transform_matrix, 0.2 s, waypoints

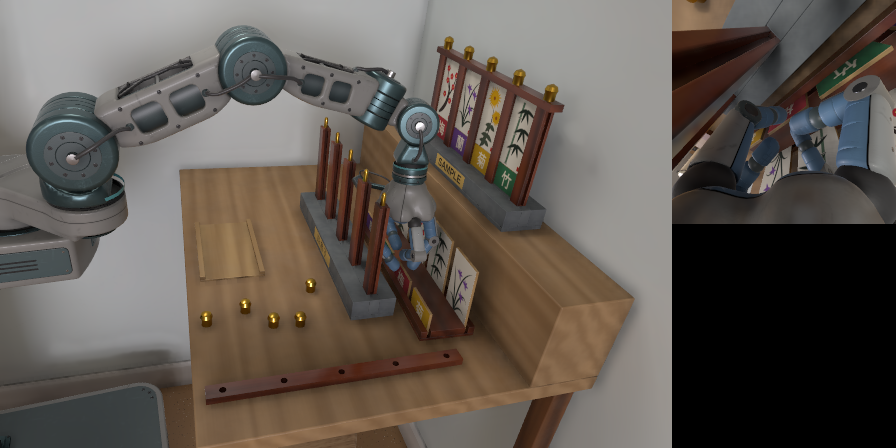R 686 -200 64, -2 -14 -99, 99 -12 0, 15, tips 0 -8 156, 21 0 125, 0 26 157, -21 0 125. Base. Camera 250 -878 595, 35 79 -50, 93 -36 9
matrix: 0.118 0.993 -0.018 0.686 0.983 -0.119 -0.137 -0.200 -0.138 -0.002 -0.990 0.064; gripper: 0.015; thumb: 0.000 -0.008 0.156; index: 0.021 0.000 0.125; middle: 0.000 0.026 0.157; ring: -0.021 0.000 0.125
base: 0.000 0.000 0.000

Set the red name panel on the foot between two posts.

matrix: 0.118 0.993 -0.018 0.686 0.983 -0.119 -0.137 -0.200 -0.138 -0.001 -0.990 0.042; thumb: 0.000 -0.009 0.157
